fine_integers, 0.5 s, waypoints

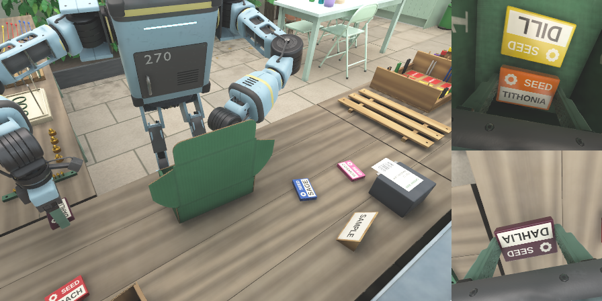R 507 -421 83, 0 -1 -100, 97 26 0, 77. L 513 34 22, 0 0 -100, -100 -8 0, 77. Base. Camera 1037 -188 634, -69 29 -66, 39 92 0
50744,-42112,8269,19117,24866,-47,7684,51291,3353,2191,-23024,21315,-13,7684,0,0,0

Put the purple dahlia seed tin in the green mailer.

50715,-42126,8255,19108,24874,-53,6703,51295,3418,2191,-23023,21314,-136,9184,-3,-4,-1
